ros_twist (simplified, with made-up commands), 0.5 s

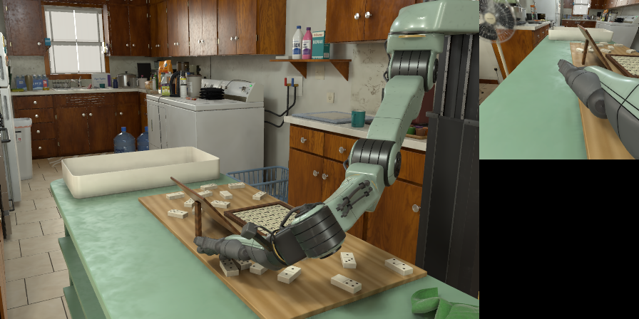R 714 377 16, 57 -6 -82, 6 -99 12, 33, tips 69 124 89, 34 168 120, 6 183 122, -22 174 115. Camera 816 1125 446, -20 -95 -22, -98 21 0

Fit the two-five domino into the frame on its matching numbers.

twist: {linear: {x: -0.018, y: 0.029, z: 0.030}, angular: {x: 0.00, y: 0.01, z: -0.01}}
gripper: {position: 0.033}
thumb: {thumb_x: 0.000, thumb_y: 0.000, thumb_z: 0.000}
index: {index_x: 0.000, index_y: 0.000, index_z: 0.000}
middle: {middle_x: 0.000, middle_y: 0.000, middle_z: 0.000}
ring: {ring_x: 0.001, ring_y: -0.001, ring_z: 0.003}
